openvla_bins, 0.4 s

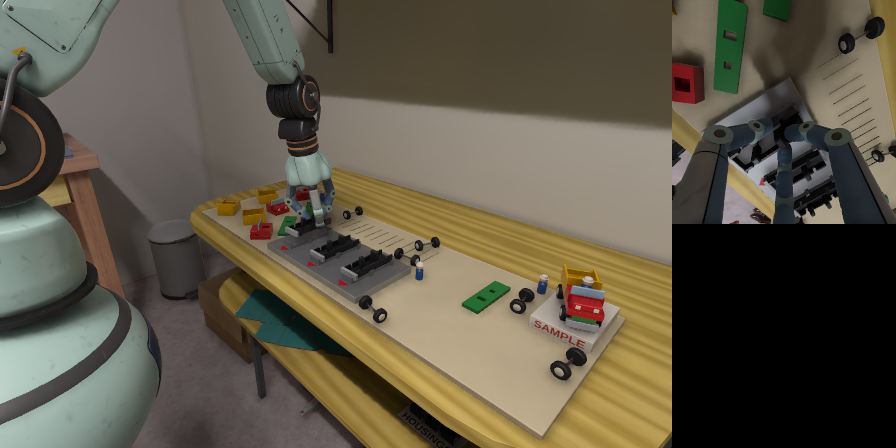R -40 -13 813, 14 85 50, 94 4 -34, 20, tips 0 -23 146, 8 5 141, -19 12 146. Base. Camera 384, -2 -91 -41

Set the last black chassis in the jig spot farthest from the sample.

127 129 129 128 128 128 8 128 128 128 128 128 128 128 128 128 128 128 128
